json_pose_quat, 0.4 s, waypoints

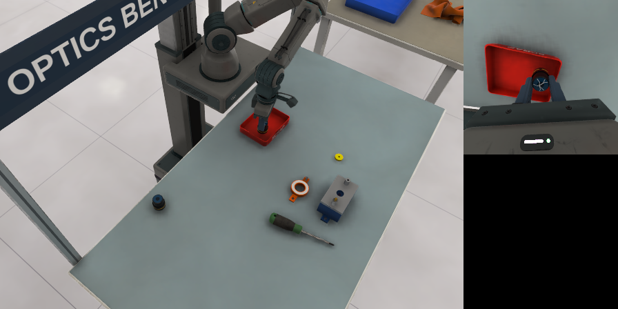R 349 -136 67, 0 0 -100, 25 -97 0, 31. Base. Camera 733 -903 1013, -33 50 -80, 81 58 2
{"arm": {"position": [0.349, -0.136, 0.067], "rotation": [0.002, -0.992, -0.124, -0.002], "gripper": 0.031}, "base": [0.000, 0.000, 0.000]}

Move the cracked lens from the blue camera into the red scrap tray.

{"arm": {"position": [0.349, -0.136, 0.045], "rotation": [0.001, -0.992, -0.129, -0.001], "gripper": 0.050}}
